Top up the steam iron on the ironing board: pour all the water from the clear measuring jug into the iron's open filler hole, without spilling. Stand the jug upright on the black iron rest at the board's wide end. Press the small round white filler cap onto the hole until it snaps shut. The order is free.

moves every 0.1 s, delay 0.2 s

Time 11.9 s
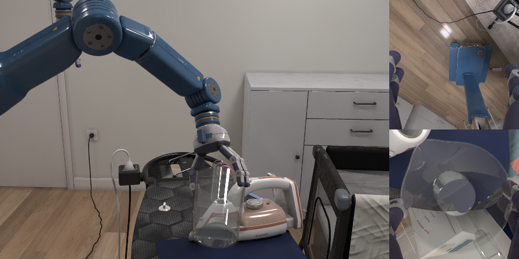C517 R513606482515581443582458462110t500438646i512566647m488564647e444513474 L386557639500600500568500426126t500575645i512426647m488426647e323482581

hold
hold
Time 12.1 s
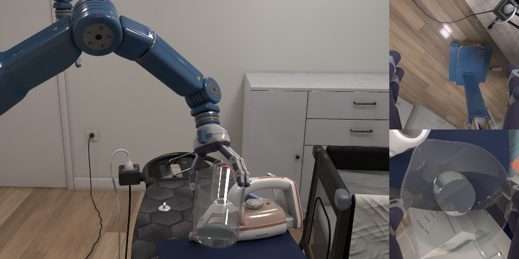C517 R513606482515581443582458462110t500438646i512566647m488564647e444513474 L386557639500600500568500426126t500575645i512426647m488426647e323482581

R497497496498500500500
hold
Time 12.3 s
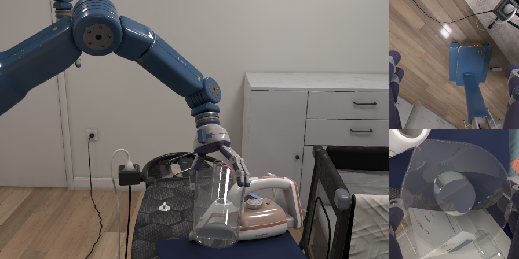C517 R513606482515581443582458462110t500438646i512566647m488564647e444513474 L386557639500600500568500426126t500575645i512426647m488426647e323482581

R498497497498501500500
R498497498497501500500
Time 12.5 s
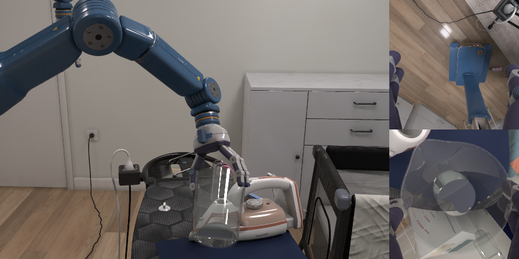C517 R513606482515580443582458463110t500438646i512566647m488564647e444513474 L386557639500600500568500426126t500575645i512426647m488426647e323482581

R497497498496501500500
R497498498496501500500
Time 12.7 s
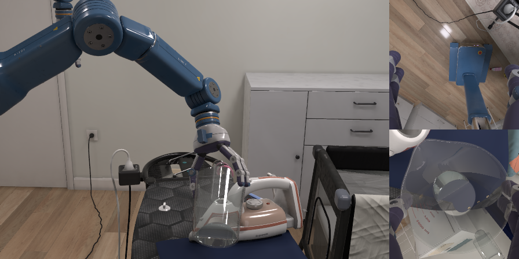C517 R514606482515580442582457463110t500438646i512566647m488564647e444514475 L386557639500600500568500426126t500575645i512426647m488426647e323482581

R497498499495500500500
R498497499495500501500
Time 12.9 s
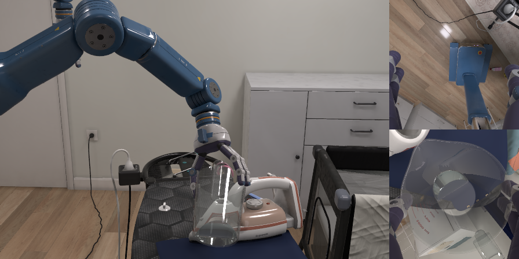C517 R514606483515578440582456463110t500438646i512566647m488564647e444514478 L386557639500600500568500426126t500575645i512426647m488426647e323482581

R498497499495501501500
R498498500495501500500
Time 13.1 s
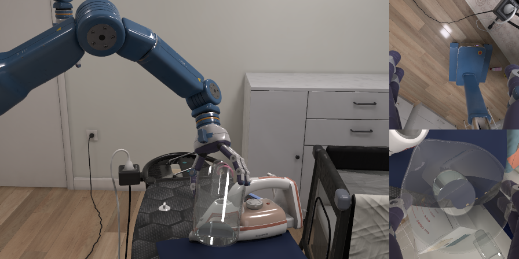C517 R514606483515576437582455465110t500438646i512566647m488564647e445515480 L386557639500600500568500426126t500575645i512426647m488426647e323482581

R498497500495500500500
R497497499495500501500
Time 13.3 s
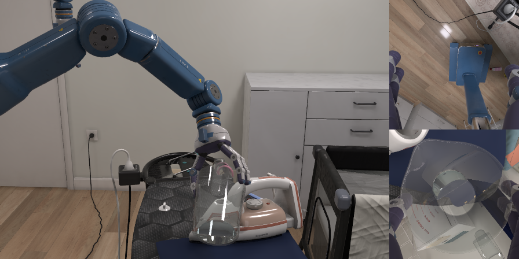C517 R514606483514575435583455466110t500438646i512566647m488564647e445515482 L386557639500600500568500426126t500575645i512426647m488426647e323482581

R497497499495501501500
R498497499495501500500
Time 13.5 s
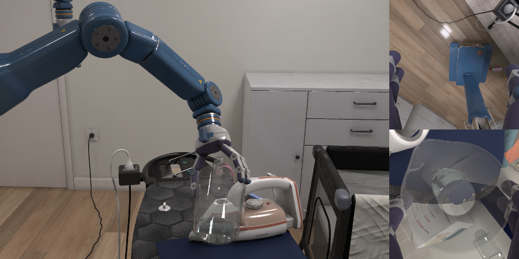C517 R514606484514572432583454468110t500438646i512566647m488564647e445517485 L386557639500600500568500426126t500575645i512426647m488426647e323482581

R498497499495500500500i500481503
R497497499495500500500
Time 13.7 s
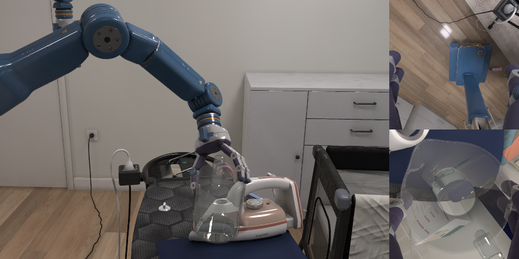C517 R514606485513570430583454469110t500438646i512566647m488564647e445518488 L386557639500600500568500426126t500575645i512426647m488426647e323482581

R497497499496501500500
R498497498497501500500
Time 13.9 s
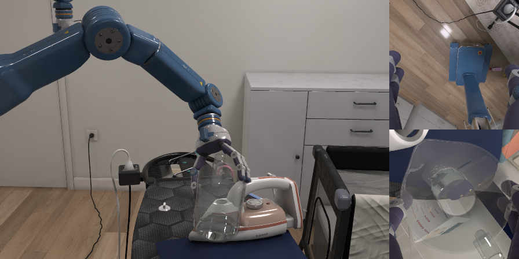C517 R514606485513569428583453470110t500438646i512566647m488564647e445518489 L386557639500600500568500426126t500575645i512426647m488426647e323482581

R498497498497500500500
R498497498497500500500
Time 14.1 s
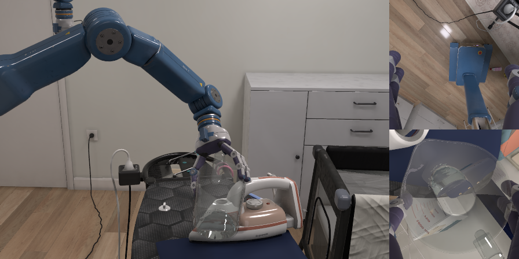C517 R514605486513567427583452471110t500438646i512566647m488564647e446519491 L386557639500600500568500426126t500575645i512426647m488426647e323482581

R498496498497500500500
R497497498497500500500
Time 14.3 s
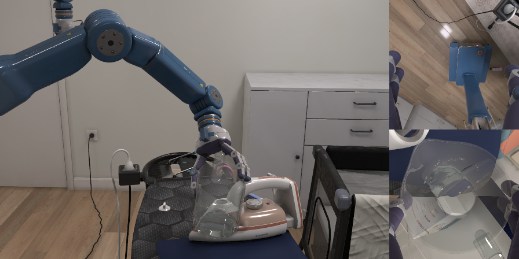C517 R514605486513565425583452473110t500438646i512566647m488564647e446520492 L386557639500600500568500426126t500575645i512426647m488426647e323482581

R497497498497500500500
R497497498497501501500
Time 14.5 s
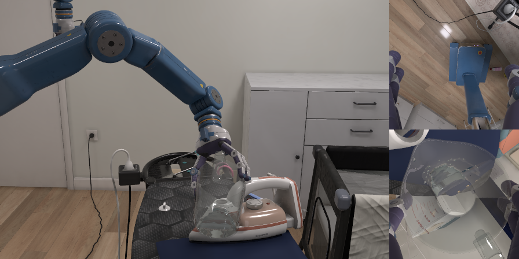C517 R514605486513564424583452473110t500438646i512566647m488564647e446520493 L386557639500600500568500426126t500575645i512426647m488426647e323482581

R498497498497501501500
R498497498497500500500
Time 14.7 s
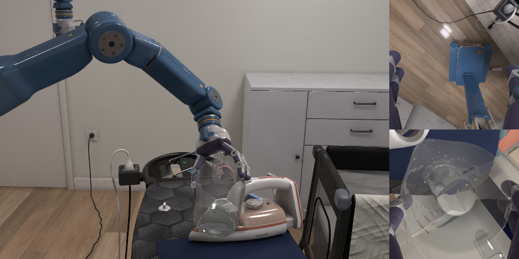C517 R514605487513563423584451474110t500438646i512566647m488564647e446521494 L386557639500600500568500426126t500575645i512426647m488426647e323482581

R497497498497500500500
R497497498497500500500
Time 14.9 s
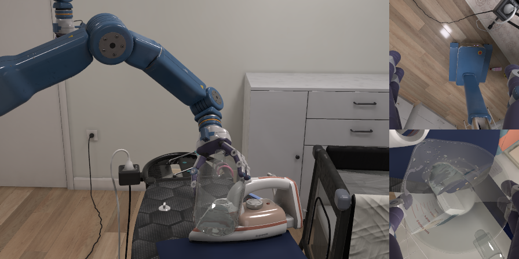C517 R514605487512562422584452475110t500438646i512566647m488564647e446522495 L386557639500600500568500426126t500575645i512426647m488426647e323482581

R498497498497500500500
R498496498497501500500
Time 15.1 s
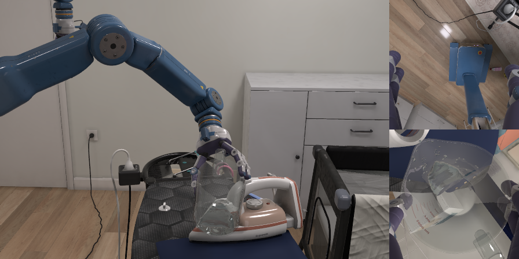C517 R514605487512561421584452476110t500438646i512566647m488564647e446522496 L386557639500600500568500426126t500575645i512426647m488426647e323482581

R497496498497501500500
R497497498497500500500
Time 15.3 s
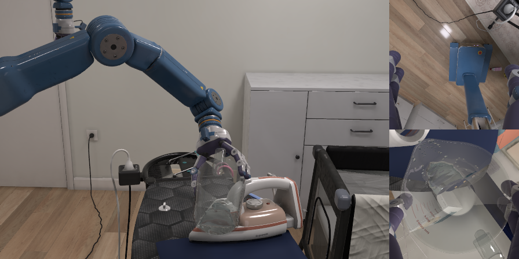C517 R514605487512559420584451477110t500438646i512566647m488564647e446524497 L386557639500600500568500426126t500575645i512426647m488426647e323482581

R497497498497500500500
R498497498
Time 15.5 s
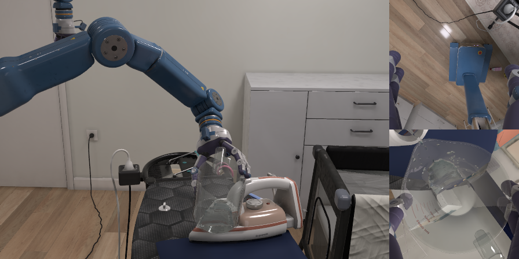C517 R514605488511558419584451477110t500438646i512566647m488564647e446524498 L386557639500600500568500426126t500575645i512426647m488426647e323482581

R498497498497500500500
R497497498497500500500
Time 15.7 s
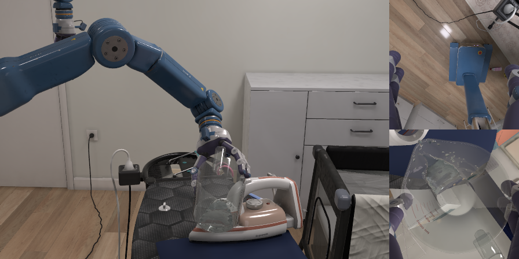C517 R514605488512556418584451478110t500438646i512566647m488564647e446525498 L386557639500600500568500426126t500575645i512426647m488426647e323482581

R497497499497500500500
R497497499497500500500
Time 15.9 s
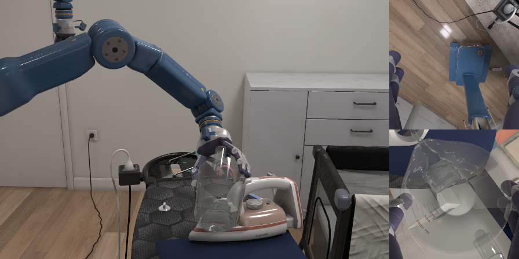C517 R515604488512555417584451479110t500438646i512566647m488564647e446525499 L386557639500600500568500426126t500575645i512426647m488426647e323482581

R497497498497501500500
R498497498497501500500
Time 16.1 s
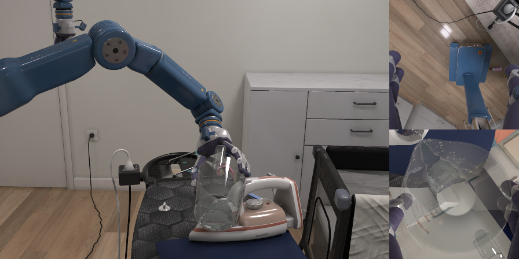C517 R515604489512554417585451480110t500438646i512566647m488564647e446526500 L386557639500600500568500426126t500575645i512426647m488426647e323482581

R498497498
R497497498498500500500
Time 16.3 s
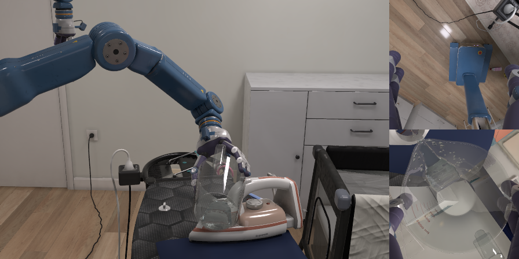C517 R515604489511552416585450480110t500438646i512566647m488564647e446527501 L386557639500600500568500426126t500575645i512426647m488426647e323482581

R497497498497500500500
R497497499497500500500
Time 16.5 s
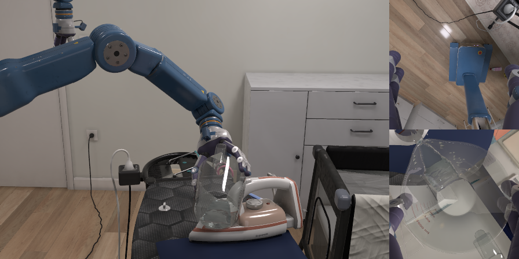C517 R515604489511552415585450481110t500438646i512566647m488564647e446527501 L386557639500600500568500426126t500575645i512426647m488426647e323482581

R497497499497500500500
R497496498497500500500
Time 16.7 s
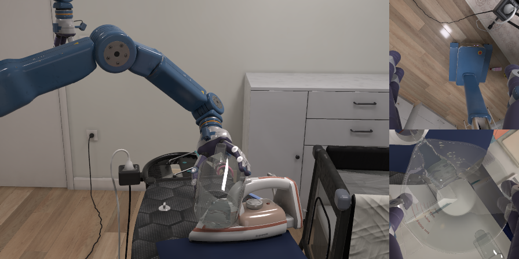C517 R515604490511550414585450482110t500438646i512566647m488564647e446529503 L386557639500600500568500426126t500575645i512426647m488426647e323482581

R498497498497500500500
R498497498497500500500
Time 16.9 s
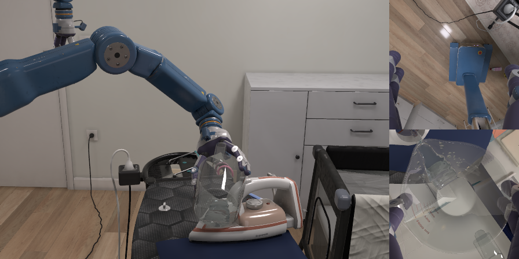C517 R515604490511549413585450483110t500438646i512566647m488564647e446529503 L386557639500600500568500426126t500575645i512426647m488426647e323482581

R497497498497500500500
R496497499496500500500
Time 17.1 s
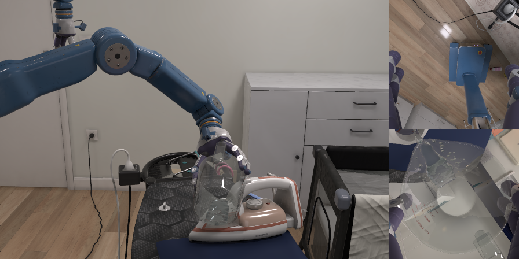C517 R515604490511547413585450484110t500438646i512566647m488564647e446530504 L386557639500600500568500426126t500575645i512426647m488426647e323482581

R496497499496501501500
R496498499496501501500
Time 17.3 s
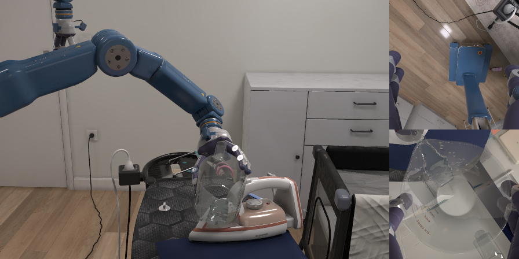C517 R515604491511546412585450485110t500438646i512566647m488564647e446531505 L386557639500600500568500426126t500575645i512426647m488426647e323482581

R496499499495500501500
R495499499494499501500
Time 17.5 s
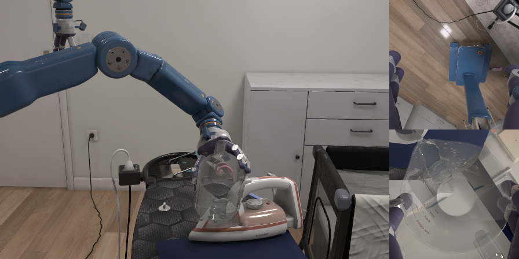C517 R515603491510544411585450485110t500438646i512566647m488564647e446533506 L386557639500600500568500426126t500575645i512426647m488426647e323482581

R494500499494500502500
R493500498494500502500
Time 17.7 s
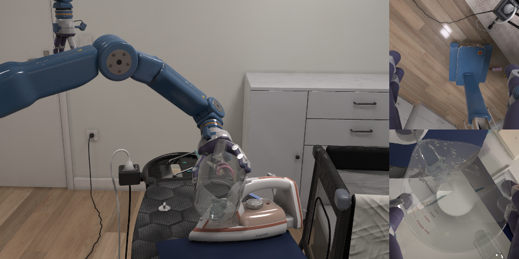C517 R515603492510541409586450487110t500438646i512566647m488564647e446535508 L386557639500600500568500426126t500575645i512426647m488426647e323482581

R492500498494500502500
R492500497495500502500
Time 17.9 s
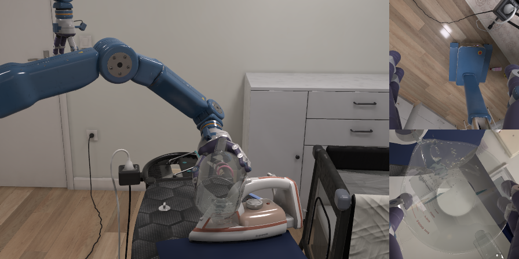C517 R515603493510538408586450489110t500438646i512566647m488564647e446537509 L386557639500600500568500426126t500575645i512426647m488426647e323482581

R492501497495500503500
hold
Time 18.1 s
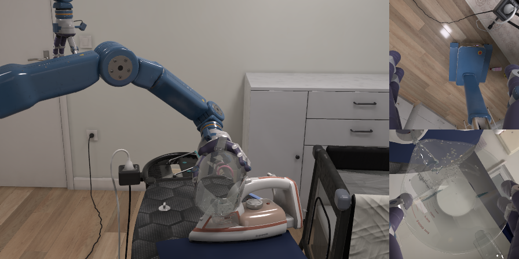C517 R515603493510535407586450490110t500438646i512566647m488564647e446538510 L386557639500600500568500426126t500575645i512426647m488426647e323482581

R492501496496500502500
hold
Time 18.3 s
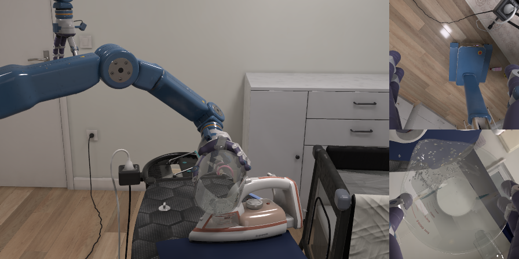C517 R515603493509533406586450491110t500438646i512566647m488564647e446540510 L386557639500600500568500426126t500575645i512426647m488426647e323482581

hold
hold
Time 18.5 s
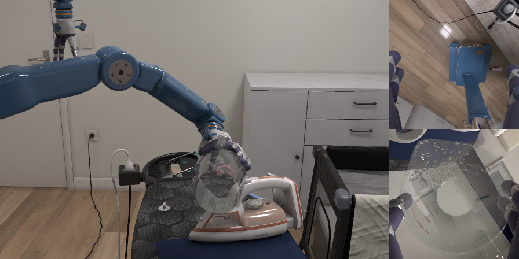C517 R515603494509531405586450492110t500438646i512566647m488564647e446541511 L386557639500600500568500426126t500575645i512426647m488426647e323482581

hold
hold
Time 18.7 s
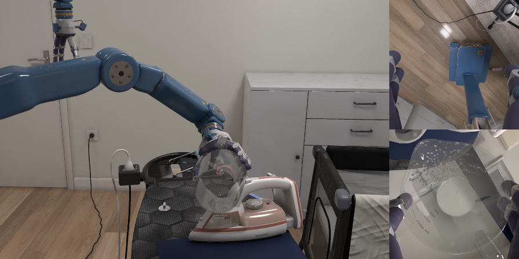C517 R515603494509531405586450492110t500438646i512566647m488564647e446541511 L386557639500600500568500426126t500575645i512426647m488426647e323482581

hold
hold
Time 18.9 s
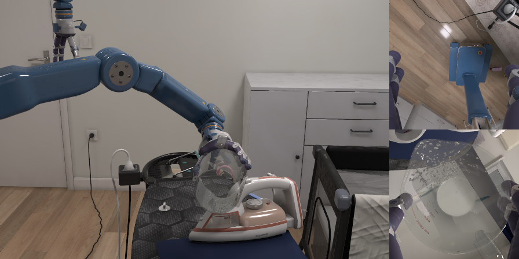C517 R515603494509531405586450492110t500438646i512566647m488564647e446541511 L386557639500600500568500426126t500575645i512426647m488426647e323482581

hold
hold
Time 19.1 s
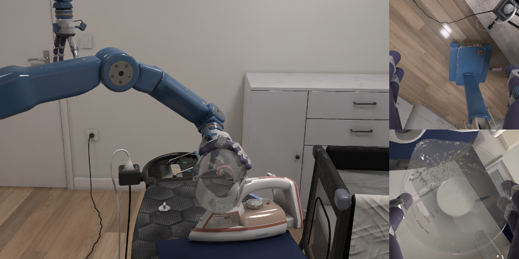C517 R515603494509531405586450492110t500438646i512566647m488564647e446541511 L386557639500600500568500426126t500575645i512426647m488426647e323482581

hold
R491501492500500502500
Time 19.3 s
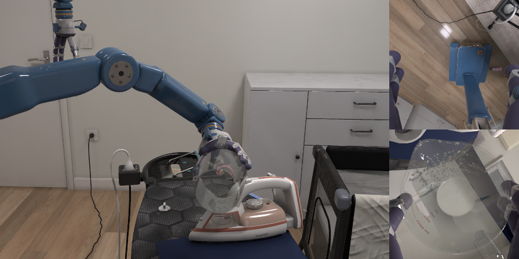C517 R515603494509531405586450492110t500438646i512566647m488564647e446541511 L386557639500600500568500426126t500575645i512426647m488426647e323482581

R492498489506500500500
R494494486512500498500
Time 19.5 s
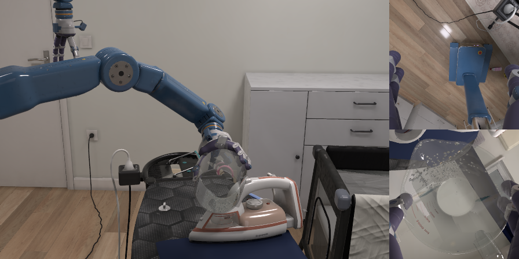C517 R515603494509531405586450492110t500438646i512566647m488564647e446541511 L386557639500600500568500426126t500575645i512426647m488426647e323482581

R494492481518500497500
R493493476524500497500
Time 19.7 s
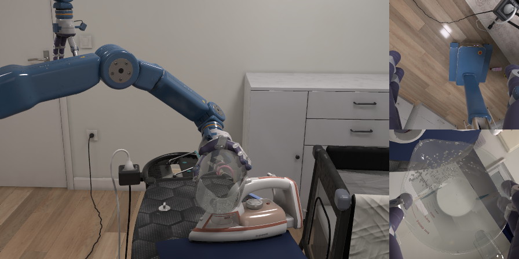C517 R515602493510538408586449489110t500438646i512566647m488564647e446534507 L387557639500600500568500426126t500575645i512426647m488426647e323482581

R493493475526500496500
R494494476526501496500
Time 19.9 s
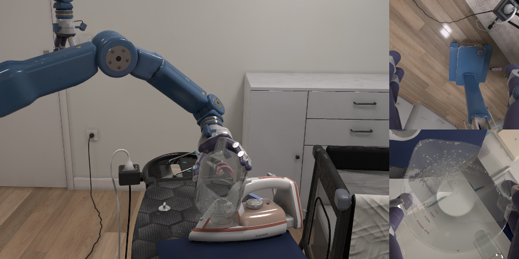C517 R515602489511551415585450481110t500438646i512566647m488564647e446523498 L386557639500600500568500426126t500575645i512426647m488426647e324482581

R495497479523501496500
R495498480521501497500
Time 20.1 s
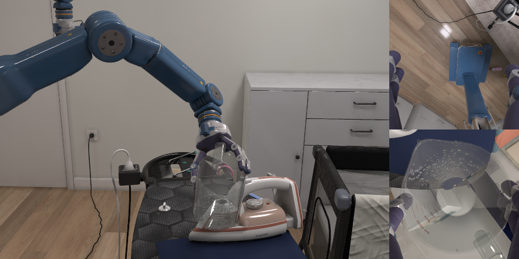C517 R514601485513567427583453472110t500438646i512566647m488564647e444515484 L386557639500600500568500426126t500575645i512426647m488426647e324482581

R494498483519501497500
R494496487518501498500
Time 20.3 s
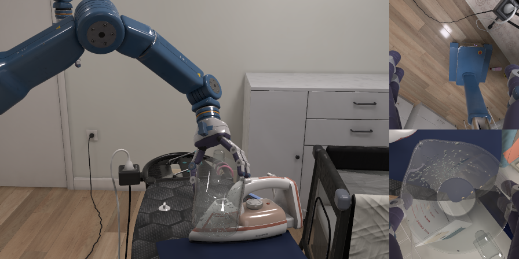C517 R513601482515576437582455465110t500438646i512566647m488564647e443513478 L386557639500600500568500426126t500575645i512426647m488426647e324482581

R493489498516502499500
R491481512513502499500
